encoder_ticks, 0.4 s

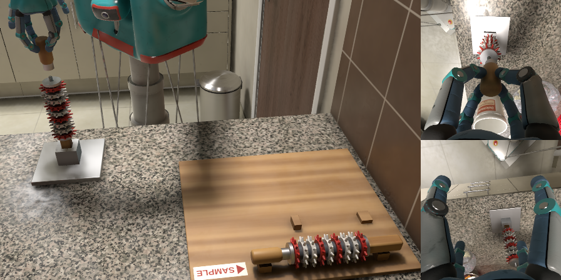R joints 100 13 -52 86 97 -110 5, 349 60 1179, 0 0 -100, 0 100 0, 126, tips 0 -73 123, 72 0 123, 0 72 123, -72 0 123. L joints 98 70 -69 98 -70 101 151, 448 276 1201, 2 -1 -100, -14 99 -1, 21, tips 0 17 122, 17 0 123, 0 -18 122, -17 0 122. Torso joints 500. Base. Camera 800 1115 1568, -57 -57 -59, -70 71 0
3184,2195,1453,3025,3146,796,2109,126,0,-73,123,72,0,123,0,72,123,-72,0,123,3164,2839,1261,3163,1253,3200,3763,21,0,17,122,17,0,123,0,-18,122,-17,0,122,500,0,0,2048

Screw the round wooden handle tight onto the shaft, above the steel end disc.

3185,2195,1454,3024,3147,795,2109,126,0,-73,123,72,0,123,0,72,123,-72,0,123,3157,2840,1252,3180,1250,3181,3780,6,0,-3,110,-13,0,103,0,11,103,12,0,103,499,0,0,2048
